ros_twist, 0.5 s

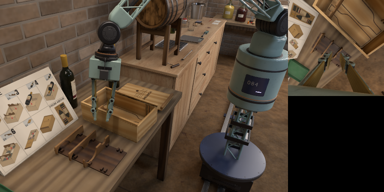R 843 -576 161, 24 1 -97, -48 87 -11, 36. Camera 1475 -88 730, -78 -36 -52, -44 90 3

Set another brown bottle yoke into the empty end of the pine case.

twist: {linear: {x: 0.079, y: 0.035, z: -0.059}, angular: {x: 0.25, y: -0.16, z: -0.89}}
gripper: {position: 0.036}
